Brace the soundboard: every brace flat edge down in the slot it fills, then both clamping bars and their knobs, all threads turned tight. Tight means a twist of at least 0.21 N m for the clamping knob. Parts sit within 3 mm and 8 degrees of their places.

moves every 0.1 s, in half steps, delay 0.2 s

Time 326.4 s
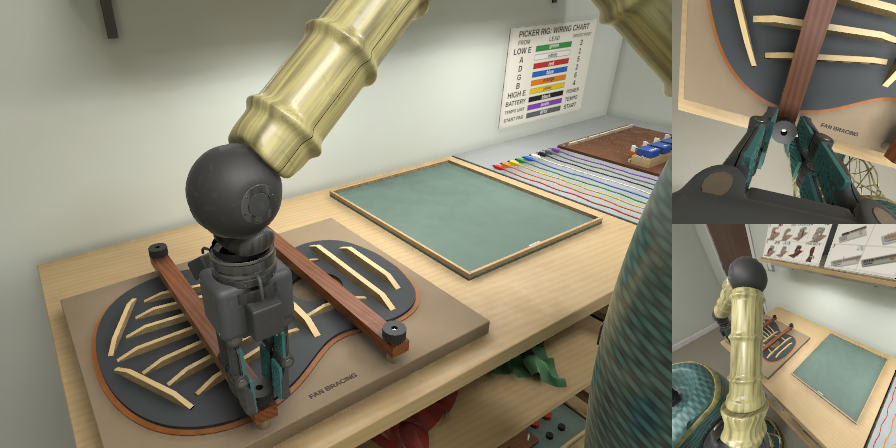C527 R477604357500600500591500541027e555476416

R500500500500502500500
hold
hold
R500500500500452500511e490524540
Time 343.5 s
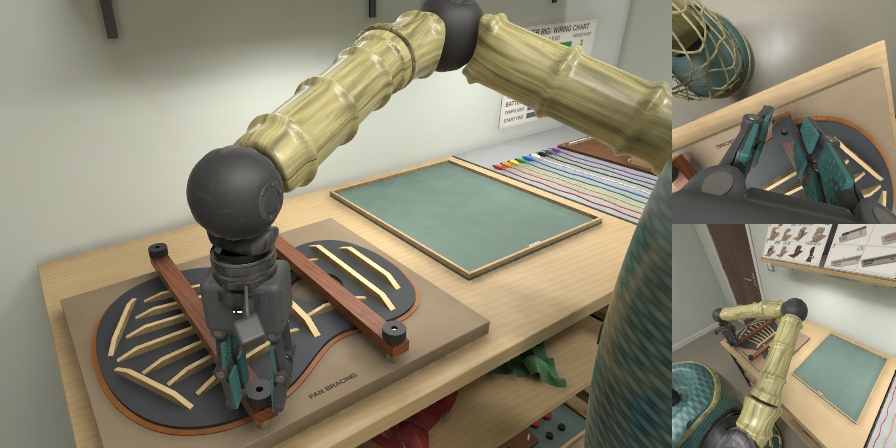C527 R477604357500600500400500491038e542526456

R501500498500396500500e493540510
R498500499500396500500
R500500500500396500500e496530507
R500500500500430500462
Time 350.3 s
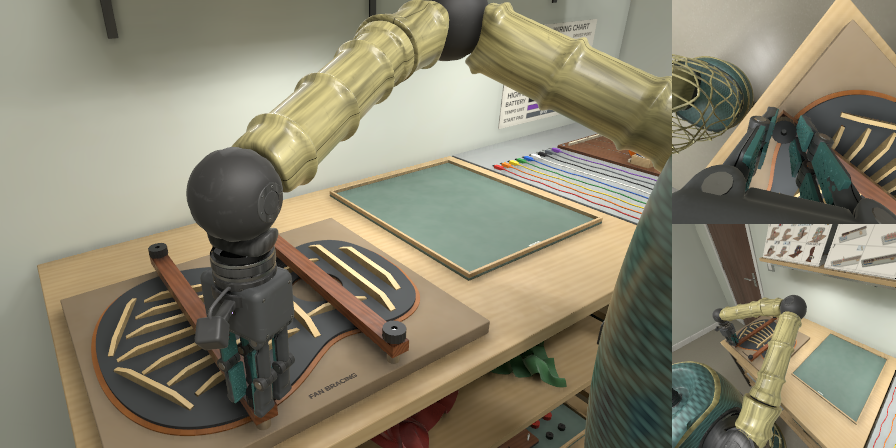C527 R477604357500600500430500572027e544515452

R500500500502604501500e509448471
R500500500502606501500
R500500500500608500500e511446463
R500500500502608501500e512448461
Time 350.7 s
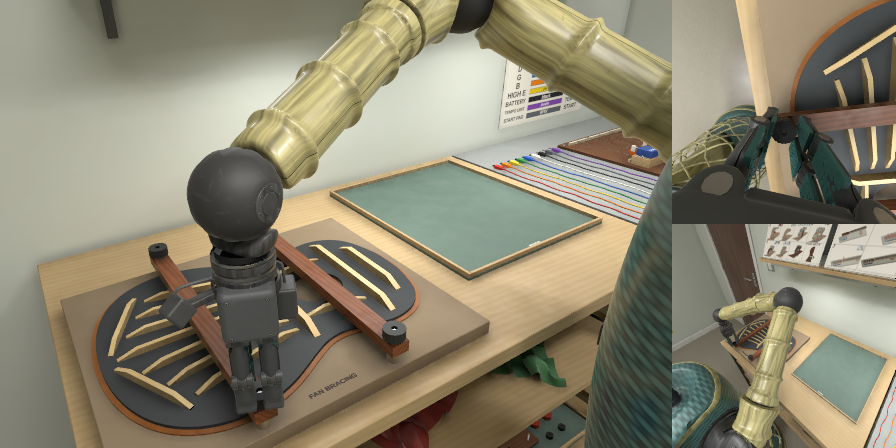C527 R477605357500600499503501600027e546504445

R500500500503600499500
R500500500503576499500e510460464
R500500500502550501500
R500500500500526500500
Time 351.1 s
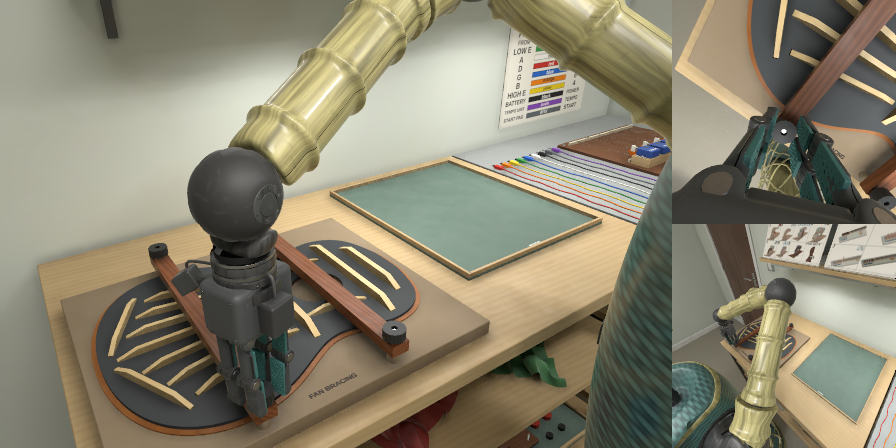C527 R477605357500600500570500571027e549494438

hold
hold
R500500500500504500516
hold
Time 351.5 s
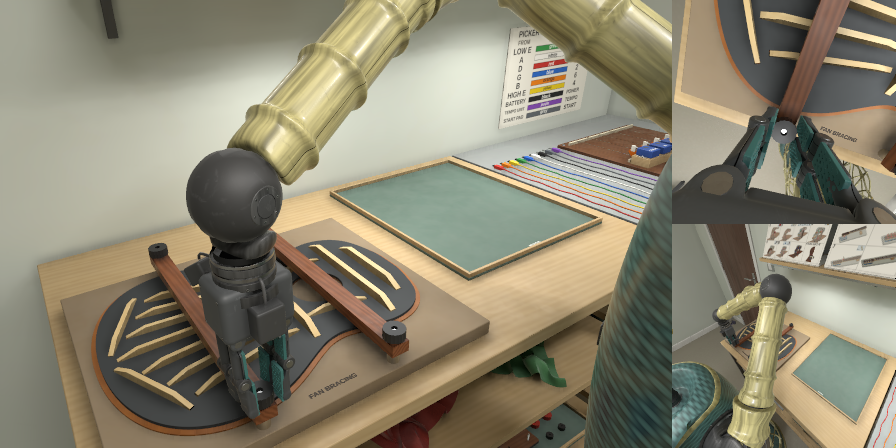C527 R477605357500600500579500561028e549493436

hold
hold
hold
hold
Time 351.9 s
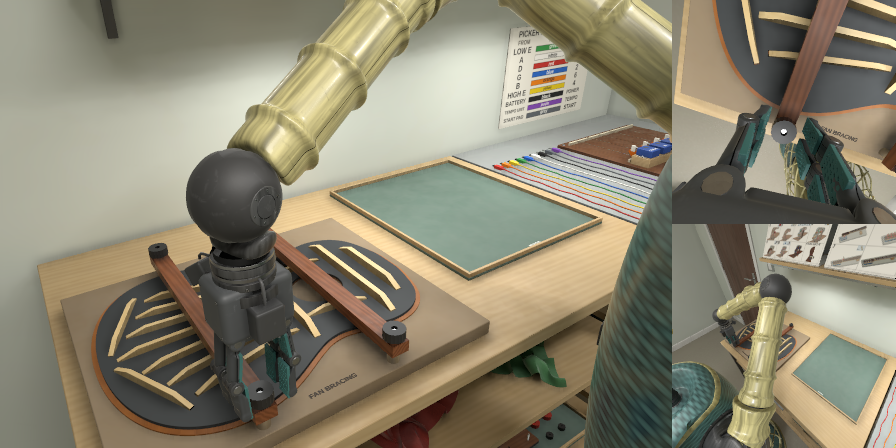C527 R477605357500600500580500560044e549493436

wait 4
R500478500
R500454500
R501440498e521478507
R502434496500500500540e521480507
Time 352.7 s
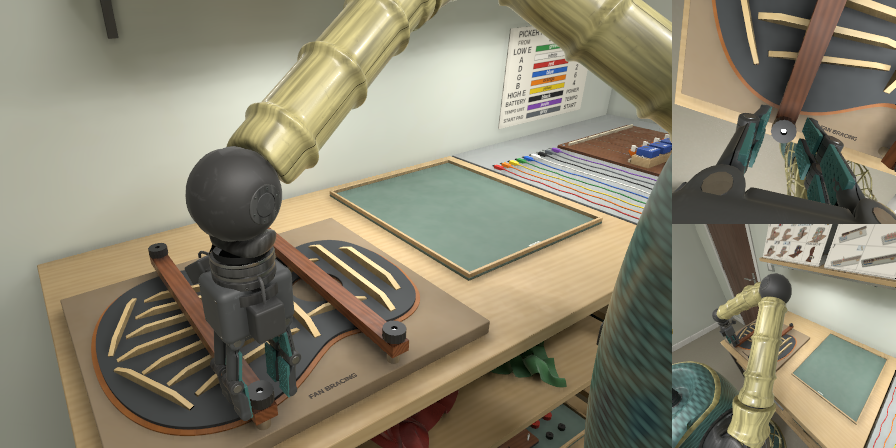C527 R477601357500600500581500559044e551490436

R504428493500500500540e524474502
R509422487500500500540e524470497
R513424480500500500540e523470492
R516434474500500500531e520474488
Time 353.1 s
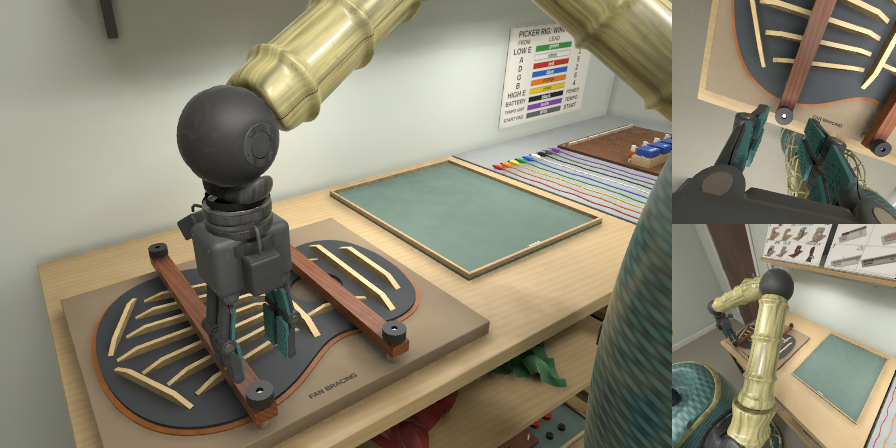C527 R478586356500600500581500559070e556485437

R517456473
R516472474
R512486482
R506494489
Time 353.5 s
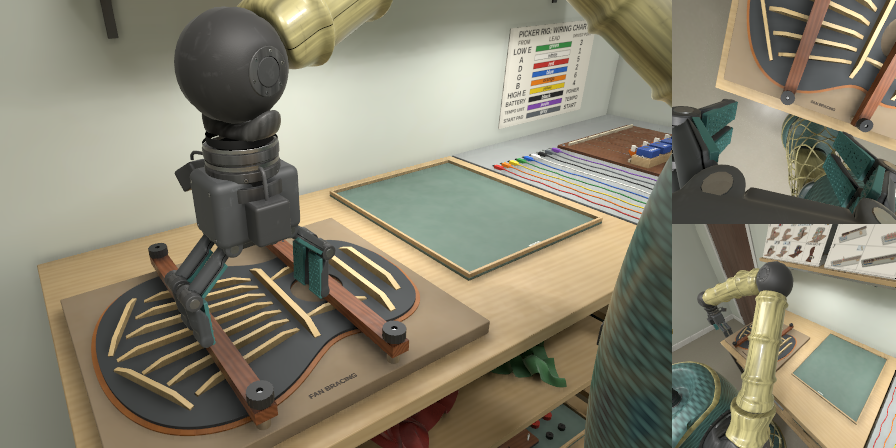C527 R481573350499600500581500559112e560479434

R502500496
hold
hold
hold
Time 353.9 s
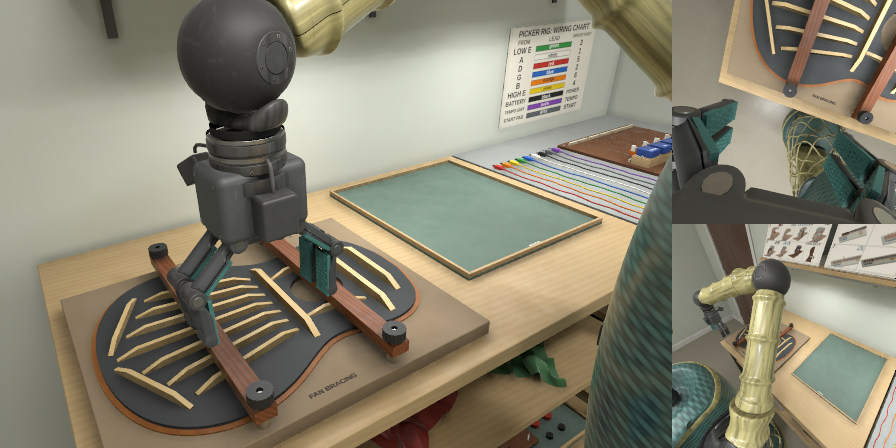C527 R483572348500600500581500559112e560479433

hold
hold
hold
hold
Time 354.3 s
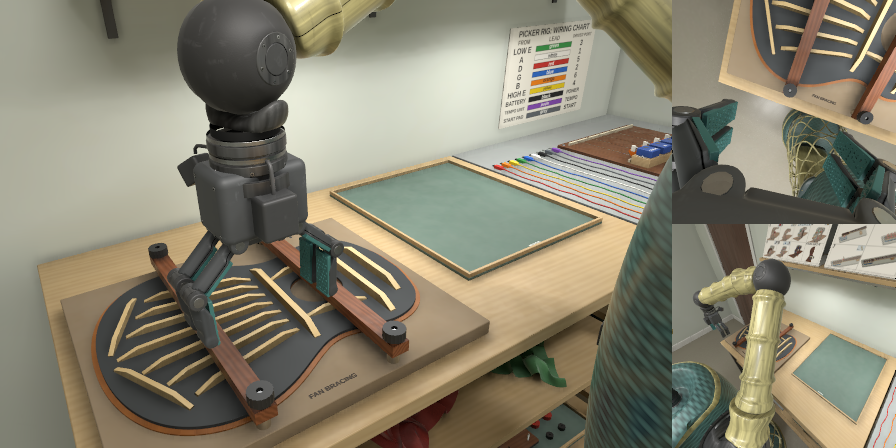C527 R483572348500600500581500559112e560479433

hold
hold
hold
hold
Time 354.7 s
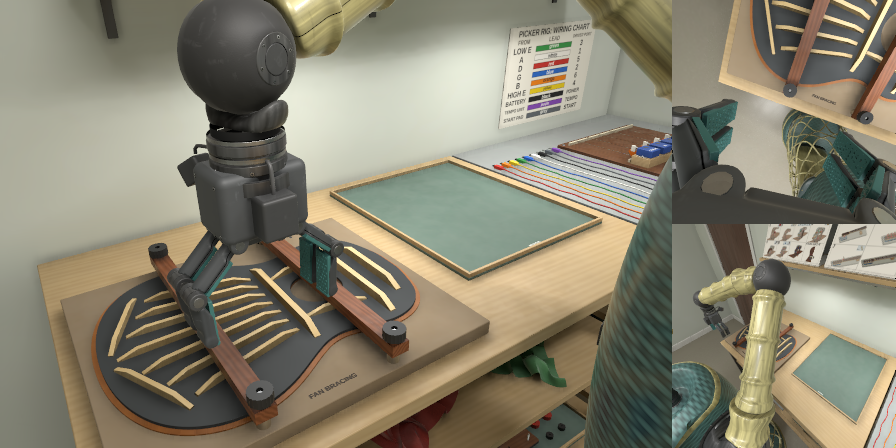C527 R483572348500600500581500559112e560479433

done
